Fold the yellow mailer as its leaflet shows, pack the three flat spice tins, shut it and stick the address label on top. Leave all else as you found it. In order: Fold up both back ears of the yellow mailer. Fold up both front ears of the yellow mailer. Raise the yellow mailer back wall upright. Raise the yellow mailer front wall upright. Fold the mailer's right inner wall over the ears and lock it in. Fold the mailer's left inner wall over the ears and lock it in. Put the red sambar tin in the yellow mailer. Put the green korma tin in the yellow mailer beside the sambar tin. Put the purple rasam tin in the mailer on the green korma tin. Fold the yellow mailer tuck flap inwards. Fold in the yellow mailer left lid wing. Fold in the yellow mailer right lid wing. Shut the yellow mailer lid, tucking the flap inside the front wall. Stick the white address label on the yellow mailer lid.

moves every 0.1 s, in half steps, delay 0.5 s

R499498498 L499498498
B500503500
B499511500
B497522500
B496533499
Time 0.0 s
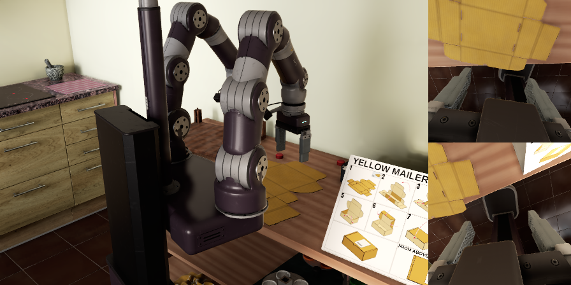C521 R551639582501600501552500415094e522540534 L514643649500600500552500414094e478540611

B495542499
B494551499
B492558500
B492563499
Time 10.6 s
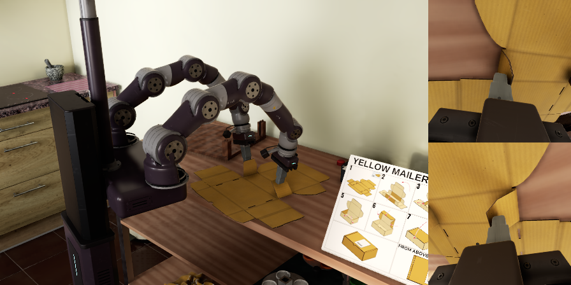C521 R552697658488597520550524417000e517595617 L527698699512597479550476417000e473595689

R500490496 L496484505
R503470489 L491466512
R514456475 L484454525
R520454462 L476456536
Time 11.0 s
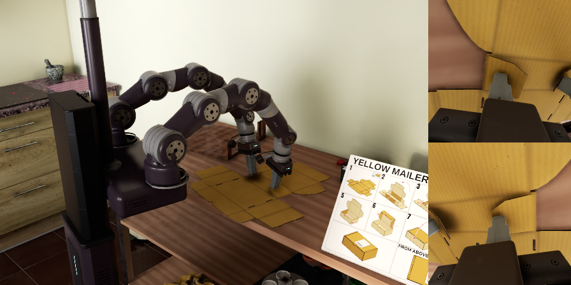C521 R549706664487597520550524417000e516602622 L531706693512597479550476417000e477602687

R526468452 L470468546
R528484446 L465484549503500501500
R518496440487500493500 L456494544512500509500
R503500435476500486500 L444498535524500514500
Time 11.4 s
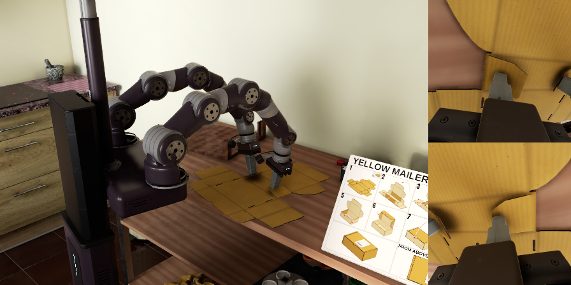C521 R550704663487597521550524417000e516600621 L531704694512597479550476417000e476600687

R490500426472498481500 L430500526529500516500
R476498422473498483500 L420500516526500515500
R454498423481500490500 L411500496517500511500
R434502429 L407500475
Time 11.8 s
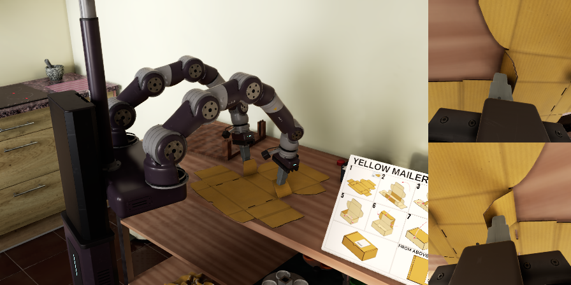C521 R555697654488597521550524417000e518595615 L525698702513597480550476417000e472595691

R424502430 L404500465
R421500429 L401500465501500502500
R421500429 L400502463
R422502431 L402502462
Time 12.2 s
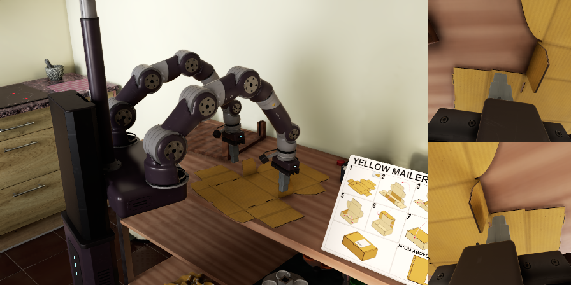C521 R553698637499600502552502415000e514586612 L509698709502600498552497414000e467586689

R425504433 L406504464
R430508438 L412508468
R450524459 L439526476e503510510
R472540478 L469542485
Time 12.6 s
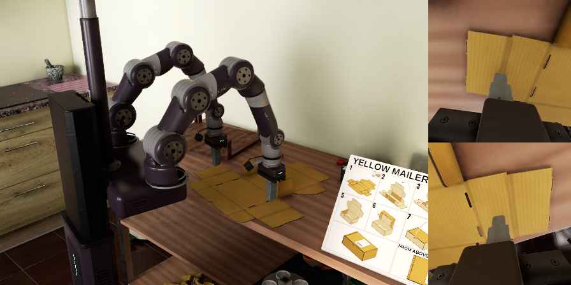C521 R538698623500600501552501414000e509579606 L489699702501600500552500414000e460578687

R492532493 L490532494
R496514497 L497512499
hold
hold
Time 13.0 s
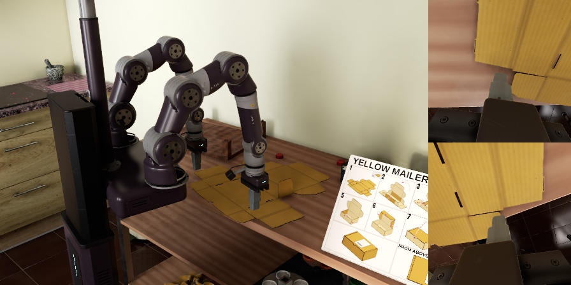C521 R523700610500600501552500414000e507577601 L471700695501600500552500414000e456576687

hold
R500498500
hold
R500498500
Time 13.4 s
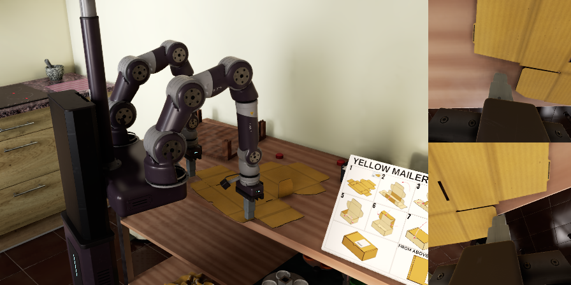C521 R521706608500600500552500414000e509580602 L469706694500600500552500414000e458580688

hold
hold
R507502487 L506502481
R513506477 L512508468
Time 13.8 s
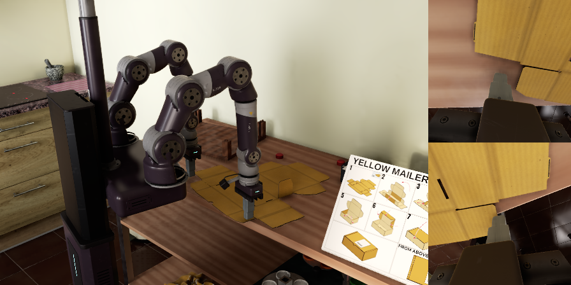C521 R521705608500600500552500414000e509580602 L469706694500600500552500414000e458580688

R510510481 L509510475
R503512489 L503512489e505514493
R497512499e512512505 L499512498e497516495
R495510503 L499512498e500514496
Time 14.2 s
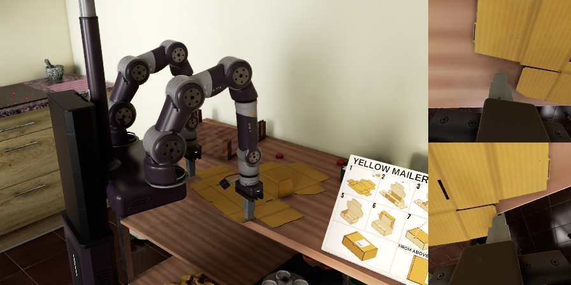C521 R521705608500600500552500414000e509580602 L469706694500600500552500414000e458580688

R493506508e508506507 L503506494e500508491
R492504511 L507502487e502506487
R491498512 L508498485e504502486
R491496512 L508498485e507500487
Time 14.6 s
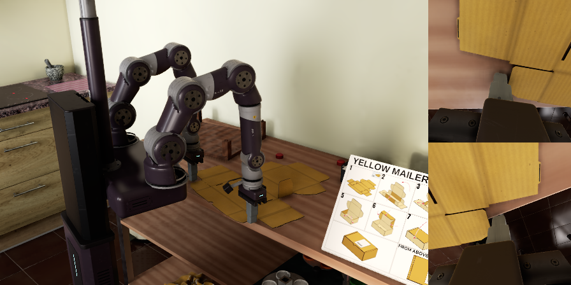C521 R523708605500600500552500414000e512583600 L471709690500600500552500414000e460583685

R491490509500498500500 L503492489e501496490
R493484508 L504484491e493488488
R496474509 L504476491
R497470511 L505472488
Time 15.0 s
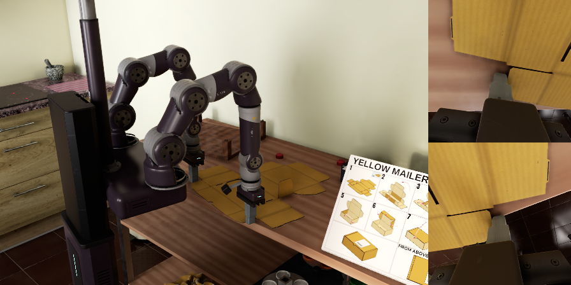C521 R522709607500600500552500414000e512583602 L472710688500600500552500414000e461584683

R495466512 L505470488
R494470510 L506472490
R502490499 L500492500
R509514486 L491514514
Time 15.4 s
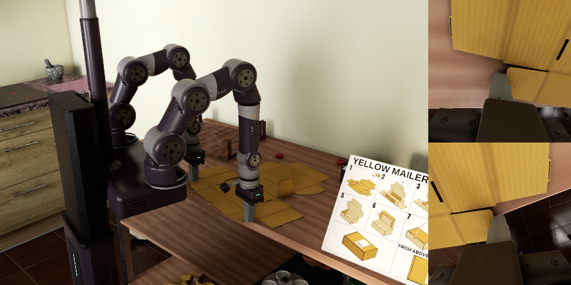C521 R521707607500600500552500415000e511581603 L472707687499600501551501414000e459581681

R509532484 L490532515
R504536491 L493536508
R495524503 L500524496
R490506510 L505506488
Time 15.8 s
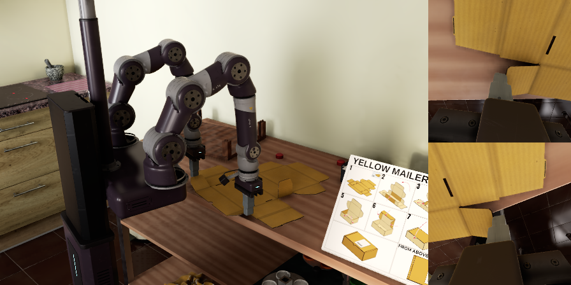C521 R521702608500600500552500415000e508577602 L473702686500600501552501414000e457577680

R490494507503500501500e496500509 L503494489497500499500e503496496
R492486507506500506500e497498499 L502486492492498498500e494490506
R492476511512500514500e500494496 L505478488484500495500e473488505
R491468516517500518500e503488489 L510468485477500494500e458486502
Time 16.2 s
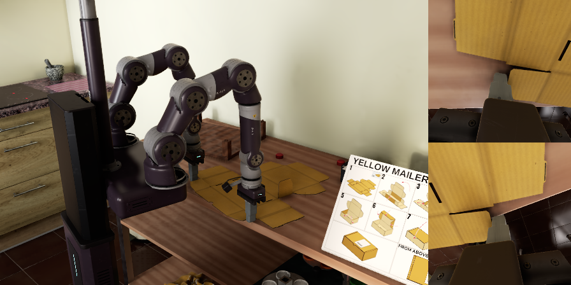C521 R522709606499600500552500415000e512582602 L472709688500600500552500414000e460583683

R485466522519502522500 L513466477474498494500
R481468528519502522500 L516468471474498494500
R475468538518502520500 L522470461475498495500
R469472548514502517500 L528472451478498496500
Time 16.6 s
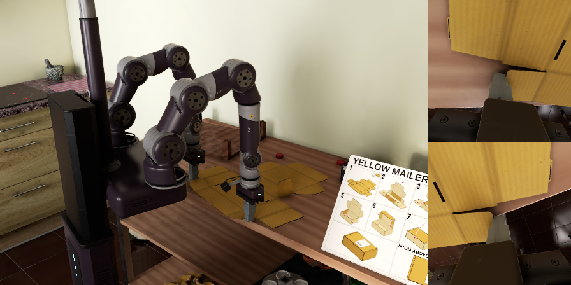C521 R521707608497600502552503415000e512582602 L472707687500600496552497415000e460582683

R469474553506502506500 L533472448490498499500
R465482553499500498500 L532482446502500499500
R464496551498500496500 L530498445
R466512550 L529512448
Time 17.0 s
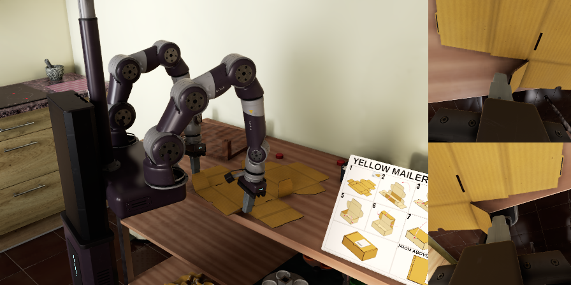C521 R519700612483598514550520416000e512577598 L475701683504598479552480417000e452579684

R474528544 L526528456
R479538536 L521538464
R484542525 L515542474
R488536516 L508536485
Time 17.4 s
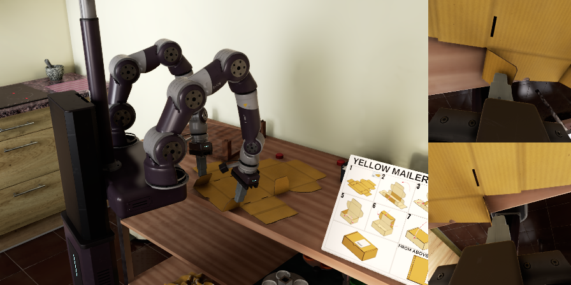C521 R512696623480597516549524416000e507574603 L482697672505597475552476418000e453577678

R492524507 L501524493
R496506502 L499506498
R502482495 L496484505
R507462487 L491464512
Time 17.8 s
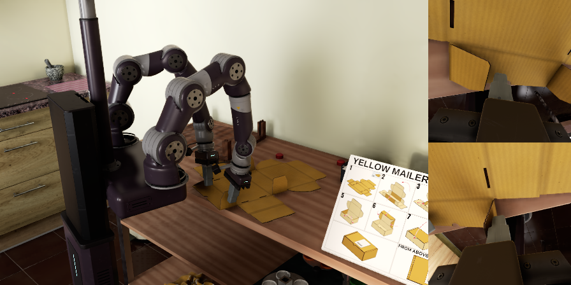C521 R507703632480597516549524416000e505579611 L487703663505597475552476418000e459582672

R512456475 L484454525
R519458464 L476458536
R525470454 L472470545
R531484447499500498500 L466484550503500501500
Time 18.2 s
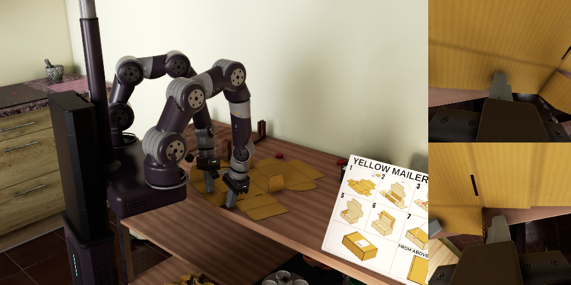C521 R506707633480597516549524416000e505584614 L488707662505597475552476418000e461586671

R534492441493498490500 L463492558514502504500
R536494440486498483500 L462494559522502506500
R522496461488498486500 L475496538518502504500
L487500514
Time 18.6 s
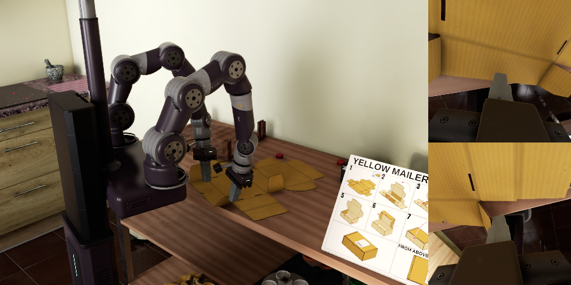C521 R510698626480597517549525416000e505575606 L483698669506597474552475418000e455578675

hold
L497500499
hold
hold
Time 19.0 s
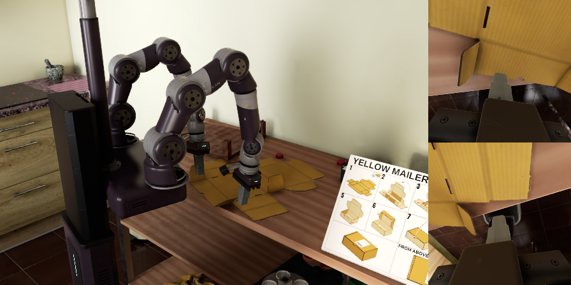C521 R517696615488599511551516415000e507573601 L477697679504599484552485416000e452575679

R496500497
R495500496 L496500500
hold
hold
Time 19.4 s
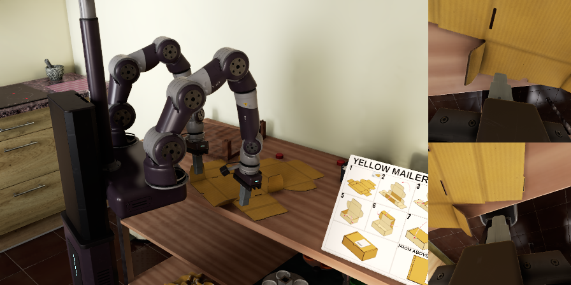C521 R517696615488599510551515415000e507573601 L477697680503599485552486416000e452575678

hold
R489504506495504496500 L512522496503508496500
R480510513491508491500 L524546494503514494500
R475512516490510490500 L524552494503516494500
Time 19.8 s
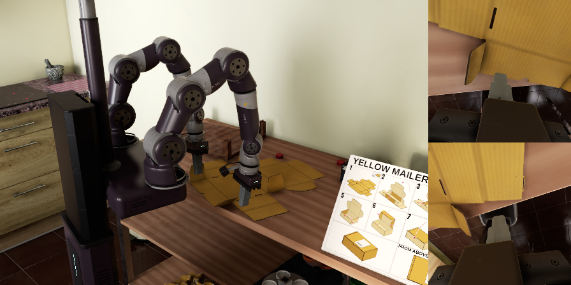C521 R517697615488599510551515415000e507573601 L476697680503599485552486416000e452575679

R476512518492510489500 L519544497502512495500
R475512516492510489500 L508534498503506496500
R475512516493510490500 L502526499
R479506520494506494500 L499514498
R484502525
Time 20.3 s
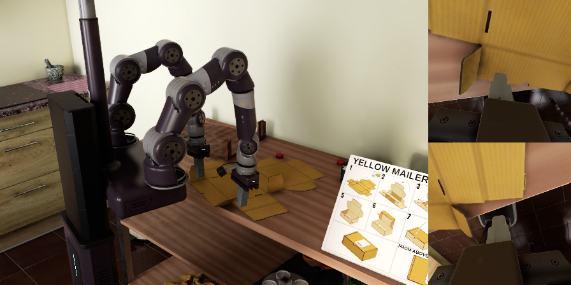C521 R514698616492600506549509413000e505573606 L480703679504599487546486412000e456582678

R489498526502500504500
R490494524508500507500
R492490518513500511500
R491490514516500517500
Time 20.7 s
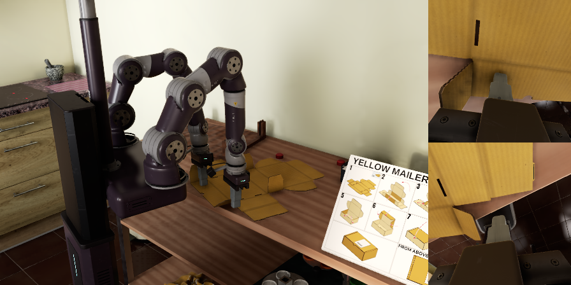C521 R509701620500600501543501410000e502575615 L481709679506599488542487410000e458586678

R492492511518500520500
R494492515518502517500
R492488523517502516500
R486482533515502515500
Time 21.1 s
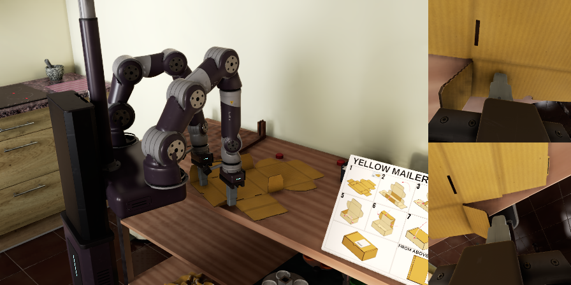C521 R507701625498600502542503409000e500575616 L481709679506599488542487410000e458586678

R479482545506500506500
R475486554499500498500
R473500555
R475514554499500498500
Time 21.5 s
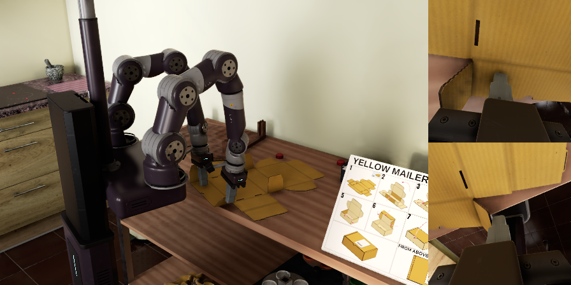C521 R505699628485598516540520411000e499576608 L481709679506599488542487410000e458586678

R478528548
R482538539
R489542526
R492538515
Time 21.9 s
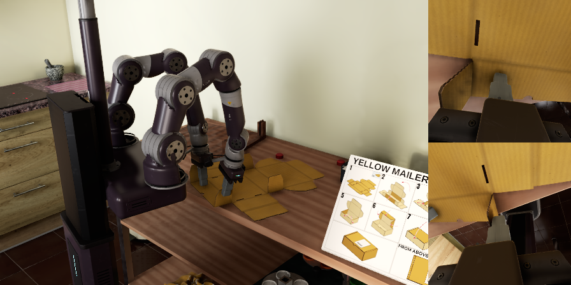C521 R502696636482596519539525411000e496575611 L481709679506599488542487410000e458586678

R497528506
R498518501
R500510500
hold
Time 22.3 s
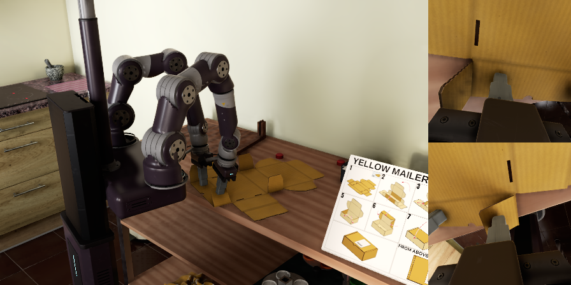C521 R497701646482597518539524411000e493580619 L481709679506599488542487410000e458586678

hold
L497472504496500500500
L495430507
L493404513496500497500
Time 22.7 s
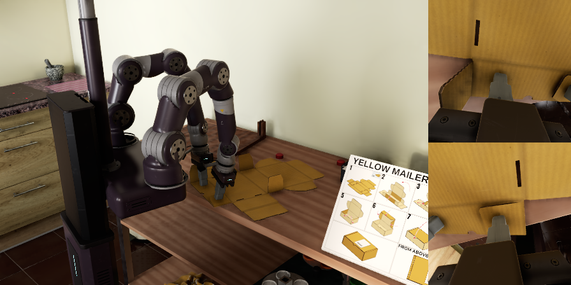C521 R496707649482597519539525411000e493585622 L481709679506599488542487410000e458586678

L489406517495500498500
L480432543492500502500
L468464567488500504500
L462490582487500505500
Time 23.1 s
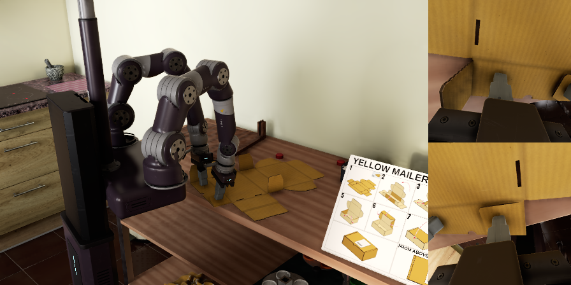C521 R496707649482597519539525411000e493585622 L481705679506599487542485411000e455580678

L463508579488500507500
L476538552492500507500
L491558516497500506500
L510540476
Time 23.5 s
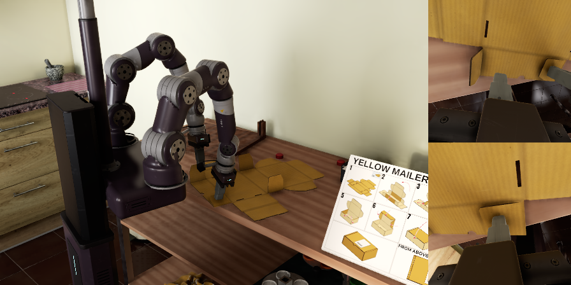C521 R496707649482597519539525411000e493585622 L479690684507598484542482411000e447571679

L523510446
L530500434
L531510431
L528528442
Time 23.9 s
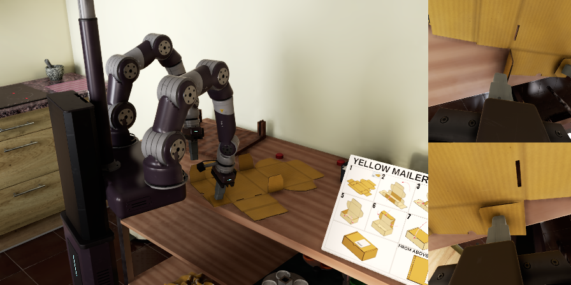C521 R496707649483597519539524411000e493585622 L472691698504597475543476413000e445575691

L521540455
L513544470
L508542482
L504530491
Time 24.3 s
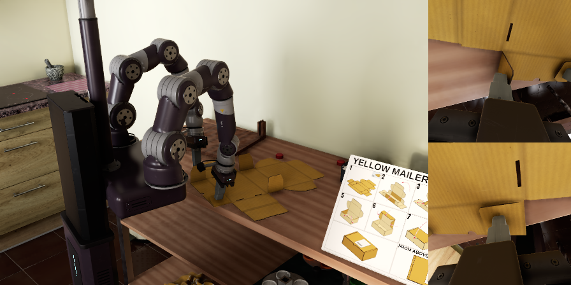C521 R496707649483597519539524411000e493585622 L477697688502597475543477413000e452579686

L503518496
hold
L500506500
L498486505
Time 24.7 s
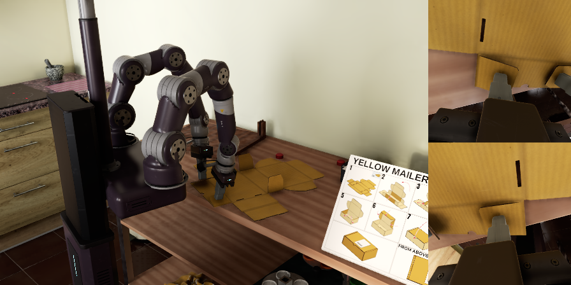C521 R496707649482597519539524411000e493585622 L481705680502597475543477413000e458585684

L492462515498500501500
L483448536
L475454554
L475472572
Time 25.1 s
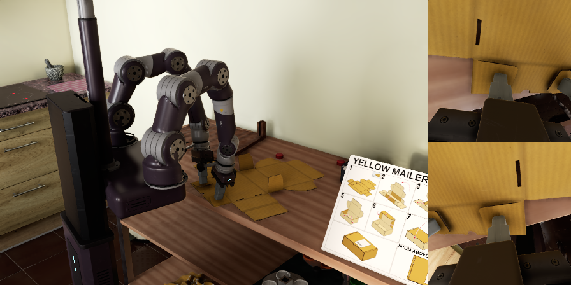C521 R496707649483597519539524411000e493585622 L481707679503597475543477413000e458586684

L485490578500500500500
L528498573502500499500
L573498560503500496500
L597498552503500496500
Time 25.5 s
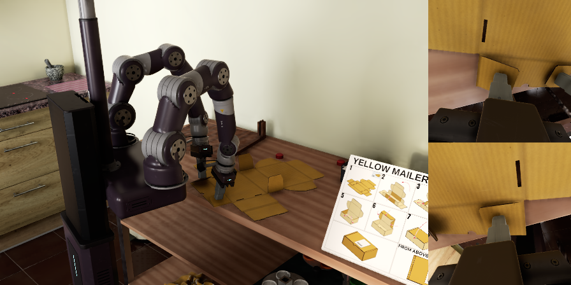C521 R496707649482597519539525411000e493585622 L479701683503597475543476413000e455581685

L603498551504500495500
L603500551503500494500
L602500550503500494500
L600498551503500494500
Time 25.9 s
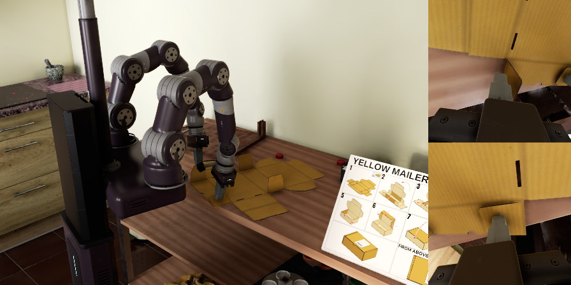C521 R496707649483597519539524411000e493585622 L479698698504597475543475413000e451581693

L599496544503500494500
L584492516
L566490480503500496500
L547496452
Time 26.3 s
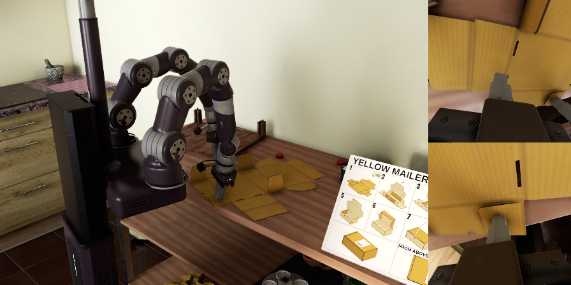C521 R496707649482597519539524411000e493585622 L499697708506597476542476413000e460589696

L535508443
L527528445
L521542455
L513548470
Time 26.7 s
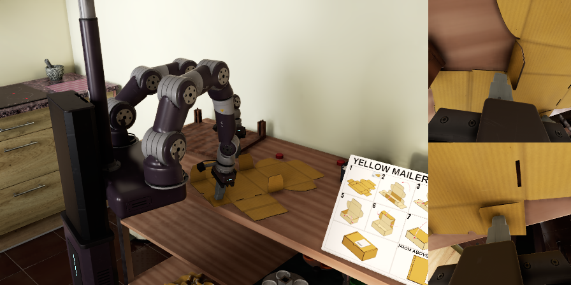C521 R496707649482597519539524411000e493585622 L519697716509597477541476412000e468599699

L508544485
L502530495
L499516498
L497510499
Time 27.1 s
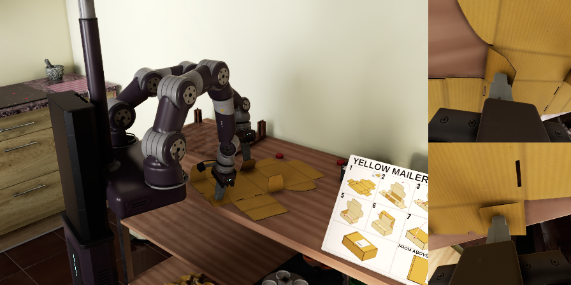C521 R496707649482597519539525411000e493585622 L527700704509597478541476412000e474603692

hold
hold
R504506495 L500506496500498500500
R510502493498498501500 L502504492500496500500
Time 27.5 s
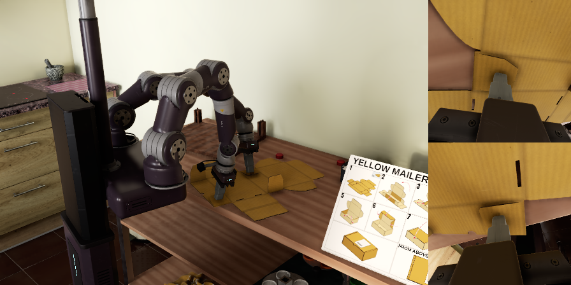C521 R496707649482597519539525411000e493585622 L529707701510597478541476412000e475608691

R517502484498494501500 L505504488500494500500
R522502477500492500500 L505504484498492501500
R526502472500492500500 L505504479498492501500
R525502471500490500500 L506504477500490500500
R526502472500490500500 L505504479500490500500
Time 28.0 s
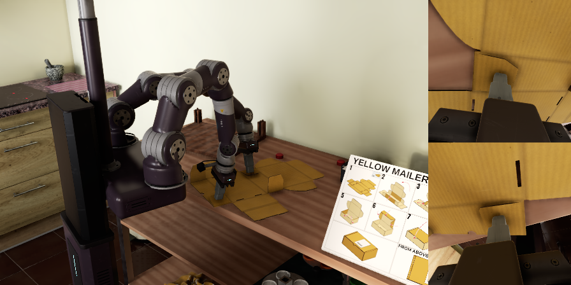C521 R496707648482597519540525412000e494585621 L529707701511597479542476412000e475607691

R522502474500492500500 L503504480498492501500
R516502480500494500500 L500504484498494501500
R510500485 L499500489
R509484488499498498500 L495484498
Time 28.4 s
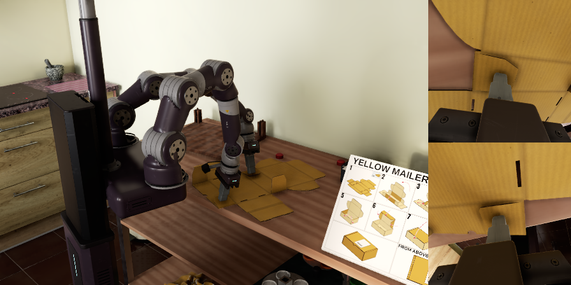C521 R500707645481597518544524413000e497585619 L531707699511597479546476414000e476607690

R510464485 L490466507
R514454475 L483452523
R520458462 L475454534
R524472453 L469468544
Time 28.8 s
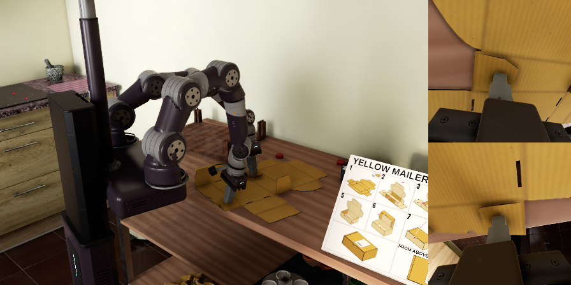C521 R505707640479596517549525416000e501585616 L532707696513597480551476417000e476606687

R529484448 L466484550501500502500
R537492442493500490500 L462492559510500506500
R536494440486498483500 L462494559517500511500
R521496459488498486500 L474494537514500509500
